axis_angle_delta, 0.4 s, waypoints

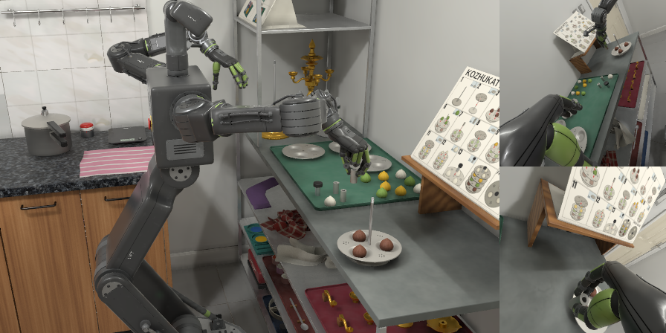R 488 -243 185, 3 -3 -100, 76 -65 5, 11, tips 15 34 124, 24 58 125, 7 62 125, -10 42 56, -22 42 51. L 231 345 313, 12 -11 -99, -72 67 -16, 96, tips 15 12 123, 21 -106 124, 4 -106 125, -13 -107 122, -28 -104 102. Base. Camera -121 -1633 800, 20 91 -37, 98 -22 -1

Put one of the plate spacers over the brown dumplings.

right position: -1.7 -14.3 3.8; rotation: -0.02 0.03 -1.00 17.7; gripper: 0.0; thumb: 0.1 1.1 -0.4; index: -0.1 -0.5 -0.2; middle: 0.0 -0.6 -0.3; ring: -0.1 0.0 0.1; little: 0.1 -0.1 0.1
left position: 0.0 -0.1 0.1; rotation: 0.91 -0.42 0.00 0.1
base: 0.0 0.0 0.0
